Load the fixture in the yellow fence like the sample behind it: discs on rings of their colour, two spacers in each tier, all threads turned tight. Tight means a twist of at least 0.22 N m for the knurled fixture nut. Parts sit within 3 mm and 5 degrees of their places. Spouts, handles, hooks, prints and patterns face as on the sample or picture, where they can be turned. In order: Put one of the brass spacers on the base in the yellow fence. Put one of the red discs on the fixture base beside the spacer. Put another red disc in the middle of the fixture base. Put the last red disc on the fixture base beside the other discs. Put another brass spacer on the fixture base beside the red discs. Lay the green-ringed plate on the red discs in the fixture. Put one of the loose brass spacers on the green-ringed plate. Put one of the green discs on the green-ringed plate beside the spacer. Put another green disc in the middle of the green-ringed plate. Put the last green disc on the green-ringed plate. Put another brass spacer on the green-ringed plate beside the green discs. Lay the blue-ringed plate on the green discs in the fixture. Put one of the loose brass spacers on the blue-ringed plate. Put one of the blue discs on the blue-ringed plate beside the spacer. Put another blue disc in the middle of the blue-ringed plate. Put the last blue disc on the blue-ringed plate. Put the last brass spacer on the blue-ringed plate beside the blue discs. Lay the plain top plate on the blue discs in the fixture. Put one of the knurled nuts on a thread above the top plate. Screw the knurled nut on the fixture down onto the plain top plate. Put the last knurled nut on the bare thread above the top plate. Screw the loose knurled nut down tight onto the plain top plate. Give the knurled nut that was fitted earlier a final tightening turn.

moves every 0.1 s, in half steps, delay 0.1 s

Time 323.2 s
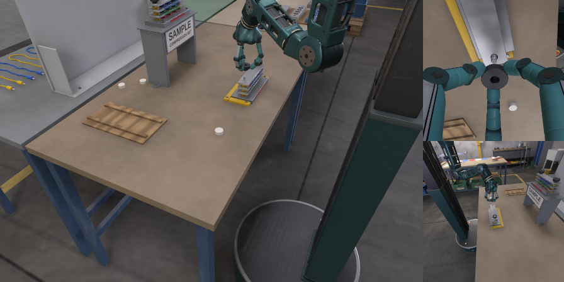C541 R529624503500600500530500405028t500480652i520512652m479512652e567580431

R500506500i486491493m515494493
R500518500i486491493m515494493
R500530500i486491493m515494494
R499534498i486491493m515494494
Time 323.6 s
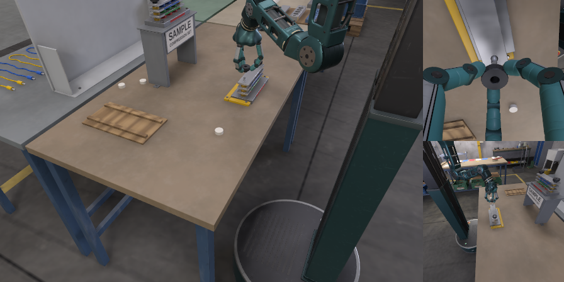C541 R529626503500600500530500405028t500480652i520512652m479512652e567580431

R500530500i486491493m515494494
R500522500t501508497i486491493m515494493
R500518500i486491493m515494493
R500516500i486491493m515494494
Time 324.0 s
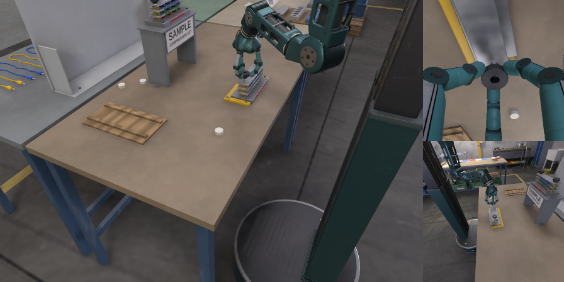C541 R529632503500600500530500405028t500480652i520511652m479512652e567580430

R500514500i486491493m515495494
Ri486491493m515495494
R500502500500514500500i486491493m515495494
R500500500500552500500i486491493m515495494
